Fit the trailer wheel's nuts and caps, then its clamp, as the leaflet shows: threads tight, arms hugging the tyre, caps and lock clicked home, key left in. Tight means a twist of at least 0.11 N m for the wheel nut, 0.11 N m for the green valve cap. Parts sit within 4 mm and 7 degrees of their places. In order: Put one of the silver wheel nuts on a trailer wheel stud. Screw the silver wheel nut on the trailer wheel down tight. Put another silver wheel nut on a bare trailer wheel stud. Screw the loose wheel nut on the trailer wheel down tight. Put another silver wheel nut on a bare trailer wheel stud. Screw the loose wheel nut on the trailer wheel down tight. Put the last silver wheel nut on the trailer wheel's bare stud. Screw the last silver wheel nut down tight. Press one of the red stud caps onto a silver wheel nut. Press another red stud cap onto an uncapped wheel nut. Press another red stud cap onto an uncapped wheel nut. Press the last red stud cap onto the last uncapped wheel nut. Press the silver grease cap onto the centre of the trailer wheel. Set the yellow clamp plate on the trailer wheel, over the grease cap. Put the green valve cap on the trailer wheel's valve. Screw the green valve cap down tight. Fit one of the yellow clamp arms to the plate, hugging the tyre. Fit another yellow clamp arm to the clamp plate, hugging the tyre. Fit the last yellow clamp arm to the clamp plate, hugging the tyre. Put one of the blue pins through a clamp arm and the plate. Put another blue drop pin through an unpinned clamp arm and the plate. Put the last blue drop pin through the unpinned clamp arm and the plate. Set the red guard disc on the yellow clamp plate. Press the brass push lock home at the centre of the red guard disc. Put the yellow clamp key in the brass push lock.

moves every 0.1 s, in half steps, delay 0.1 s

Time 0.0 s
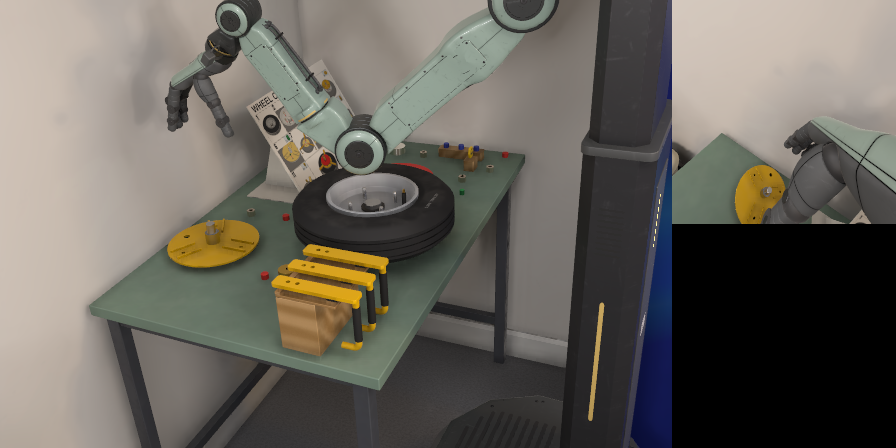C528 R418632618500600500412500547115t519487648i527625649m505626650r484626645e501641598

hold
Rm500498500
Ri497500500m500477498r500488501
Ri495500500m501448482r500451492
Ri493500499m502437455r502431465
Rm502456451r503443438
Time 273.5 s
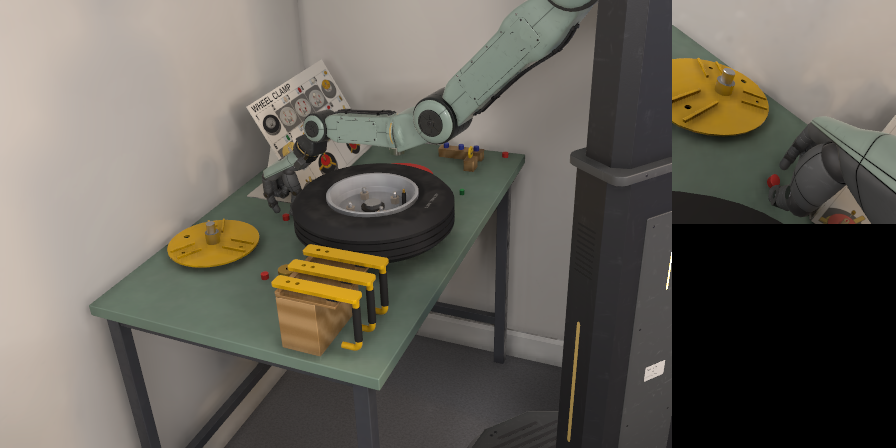C528 R449716683500600500412500547016t519532649i520580651m508553589r487549579e543638622

R498512496t500507500i501493500
R499508498i501493500
R502504499t500506500i501493500
Rt500505500i501492500
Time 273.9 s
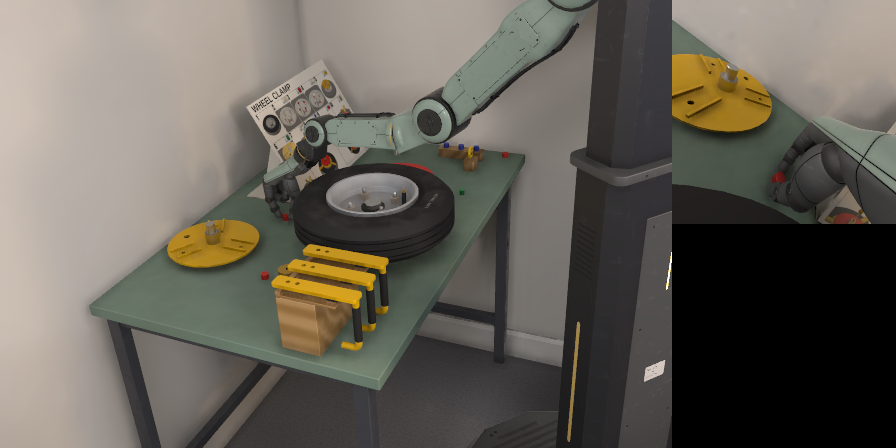C528 R448718682500600500412500547006t520538649i521574651m508553589r487549579e543637622

Rt500502499i500496499
Rt501505498i501493497m500499499r500500499
Rt501510497i502490496m500500496r500500496
Rt501512496i502489496
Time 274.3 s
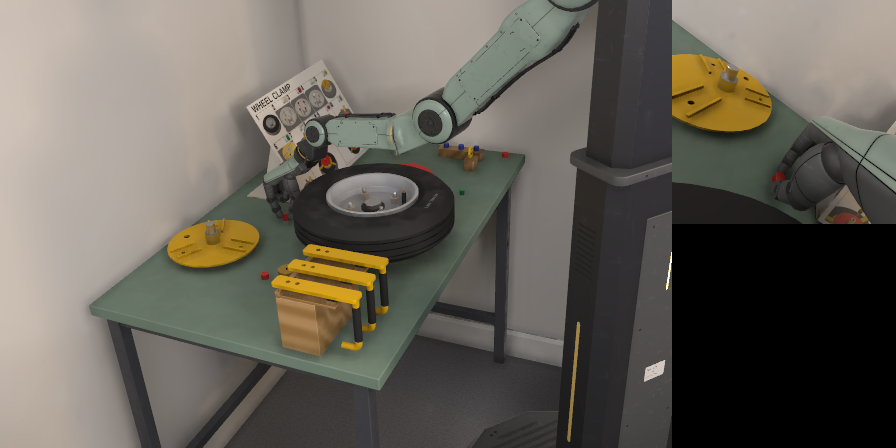C528 R449718682499600500412500547004t520539649i521571651m508553589r487549579e543638621

Rt501511497m500500496r500500496
Rm500500496r500500497
R500502500i501489497m500500496r500500497
R500498500m500500496r500501497
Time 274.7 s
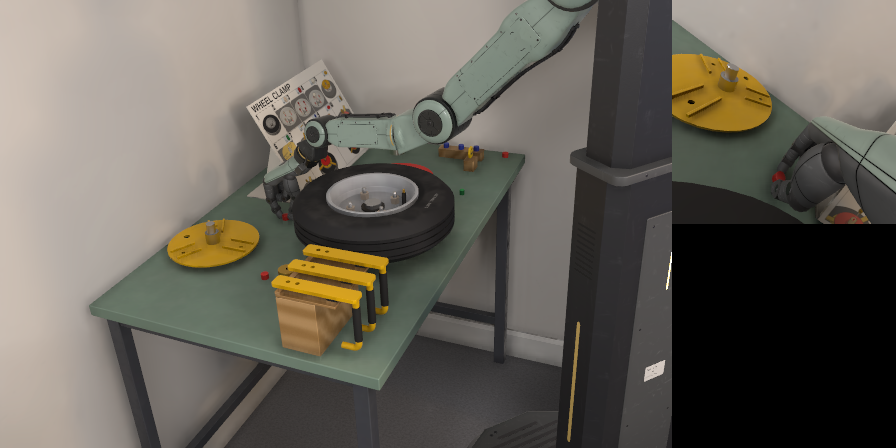C528 R449718682500600500412500547003t519540648i522571650m508553584r487549574e543638621

R501490502
R498478505m500500497r500501497
R496468506m500500497r500501497
R496462506
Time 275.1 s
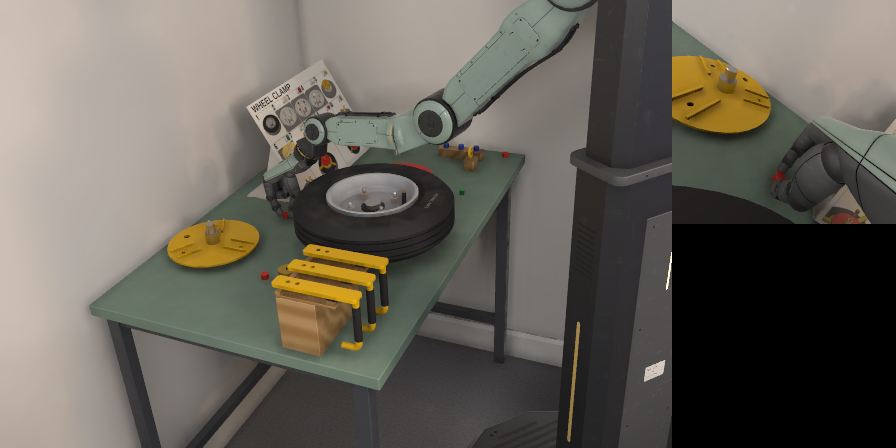C528 R448715683500600500412500547003t519539649i521571651m508553579r487550570e543638621

R499456503m500501497r500501498
R503448497500502500500
R508440492
R517434484499502498500
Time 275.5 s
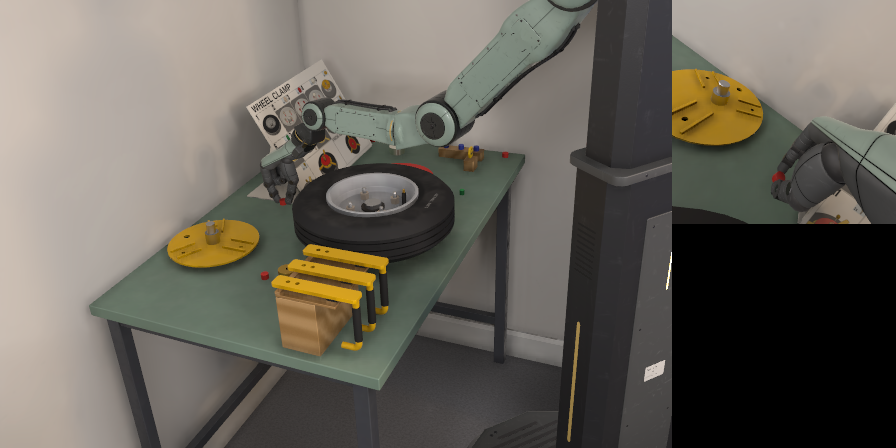C528 R449705683500600500412500548004t519540649i521571650m508554576r486551568e546641619

R526430478499504498500
R537434469499504498500
R546440461500504500500
R554450453497504499500
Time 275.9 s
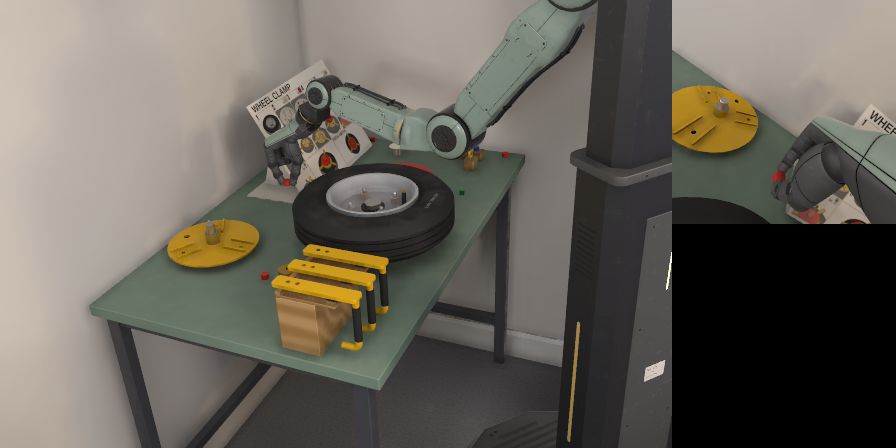C528 R454691678500600500413499550004t519540649i521571650m508554576r486551567e550645615

R565462444497504499500
R572474439499504498500
R577488435498504496500
R578498432498506496500
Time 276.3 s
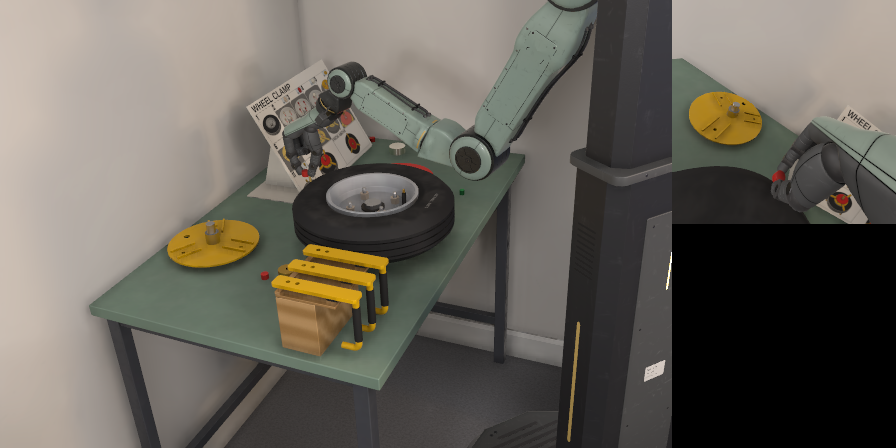C528 R468682667499600501415498553004t519540649i521571650m508554576r486551567e562654606

R578502432
R575504436497504499500
R569508442497504499500
R556516452498504496500
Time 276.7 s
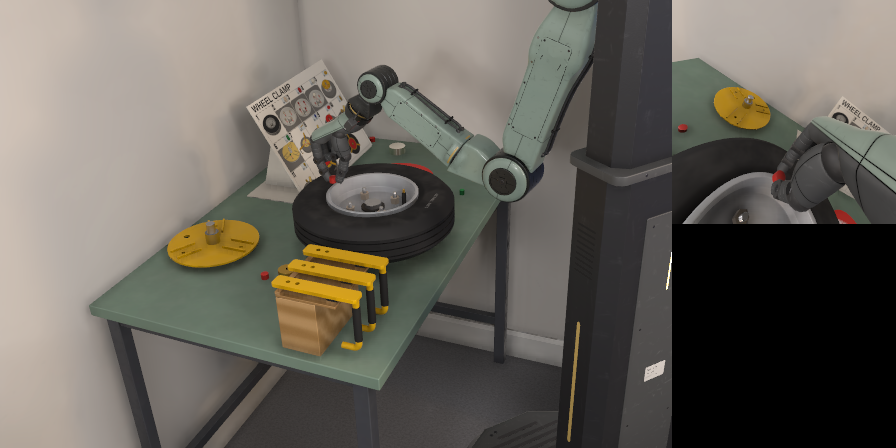C528 R485682652499600501417499556004t519540649i521571650m508554576r487551567e577661594

R533530471t503511497
R514534487
R505522496
hold
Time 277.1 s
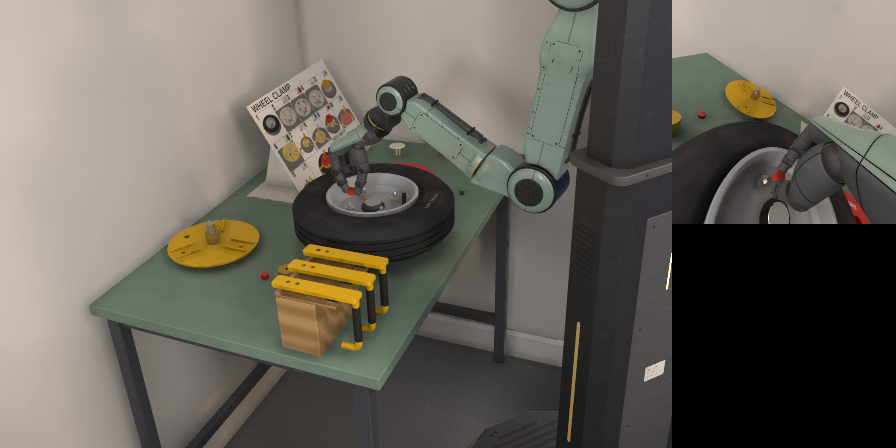C528 R493687645500600500419500558004t520540649i521571650m508554576r487551567e586663587

hold
hold
R500502500t502516496i503485495m500500501r500500501
R495504498t503524492i504477491
